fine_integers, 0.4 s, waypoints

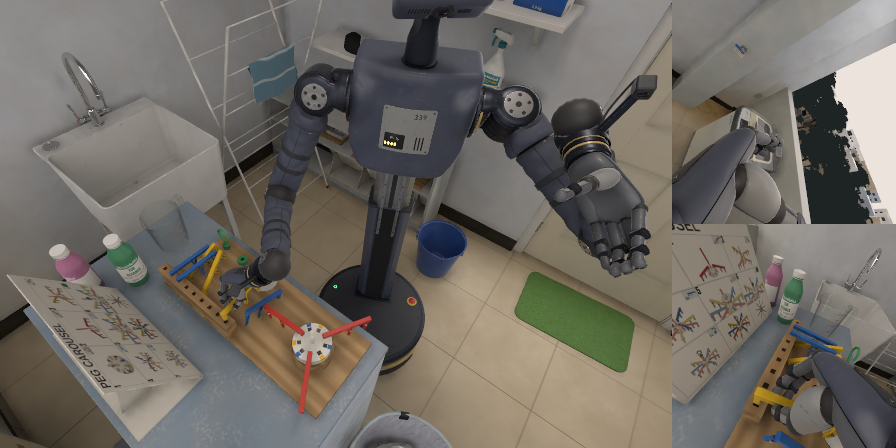R 473 -370 132, 31 -14 -94, -41 -91 -1, 6, tips 15 36 124, 25 57 126, 6 58 125, -10 40 60, -21 40 54. L 516 246 656, 85 -52 4, -50 -80 33, 96, tips 15 12 123, 21 -106 124, 4 -106 125, -13 -107 122, -28 -104 102. Base. Camera 876 -25 1003, -64 -12 -76, -21 98 2
47285,-37049,13201,29601,-6428,5210,640,1465,3648,12440,2461,5749,12552,631,5828,12534,-983,4023,5970,-2109,3982,5387,51574,24575,65649,18251,-1874,17177,9600,1503,1197,12309,2112,-10564,12424,398,-10617,12530,-1256,-10691,12154,-2816,-10436,10223,0,0,0

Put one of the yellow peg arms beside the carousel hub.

47793,-35067,16138,30527,-2698,5142,0,1764,5999,11485,2177,4516,12087,591,4778,12046,-981,4160,5649,-2111,4035,5184,51547,24657,65649,18246,-1869,17177,9600,1502,1196,12309,2112,-10563,12425,398,-10616,12531,-1257,-10692,12153,-2816,-10435,10223,11,-2,2
